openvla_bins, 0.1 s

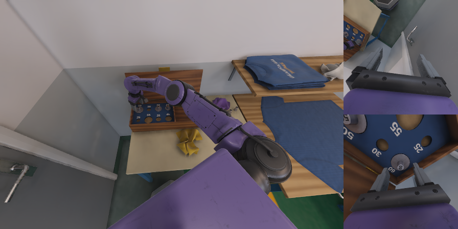R -237 -62 813, -12 53 84, -46 72 -52, 65. L -519 -12 161, 0 58 81, -85 42 -30, 94. Base. Head -31 54. Camera 740, 0 -58 -81

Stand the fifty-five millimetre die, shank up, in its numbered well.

133 128 124 128 128 128 175 128 128 128 128 128 128 255 128 128 128 128 128
